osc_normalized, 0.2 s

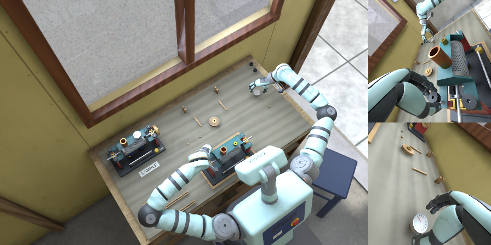R 622 -389 61, 0 0 -100, 68 73 0, 54, tips 12 6 104, 20 72 105, 5 72 105. L 440 89 170, 0 1 -100, -62 78 0, 14, tips 12 -25 104, 21 -53 105, 5 -51 105. Base. Camera 45 435 1609, 37 -22 -90, -55 -83 -3

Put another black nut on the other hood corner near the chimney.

[0.002, 0.002, -0.019, 0.000, 0.000, 0.000, -0.13, 0.001, 0.029, 0.000, 0.000, -0.014, 0.000, 0.000, -0.014, 0.000, -0.004, 0.014, -0.022, -0.010, 0.002, 0.000, 0.99, 0.000, 0.000, 0.000, 0.000, 0.000, 0.000, 0.000, 0.000, 0.000, 0.000, 0.000, 0.000]
